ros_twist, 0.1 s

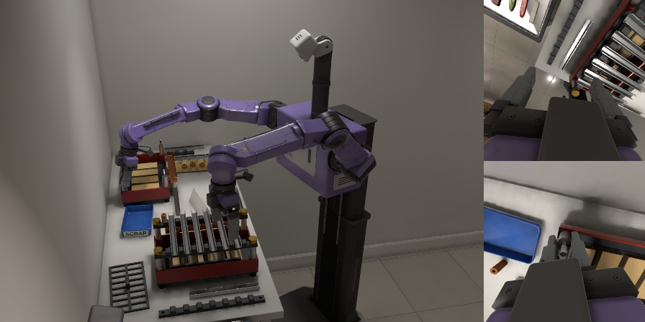R 701 -392 989, 26 2 -97, 7 -100 0, 25. L 602 300 1162, 0 0 -100, 0 -100 0, 94. Base. Camera 1119 1344 1975, -43 -78 -46, -87 49 -1

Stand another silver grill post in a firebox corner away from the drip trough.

right_twist: {linear: {x: 0.000, y: 0.000, z: 0.000}, angular: {x: 0.00, y: 0.00, z: 0.00}}
right_gripper: {position: 0.032}
left_twist: {linear: {x: 0.000, y: 0.000, z: 0.000}, angular: {x: 0.00, y: 0.00, z: 0.00}}
left_gripper: {position: 0.094}
cmd_vel: {linear: {x: 0.000, y: 0.000}, angular: {z: 0.00}}
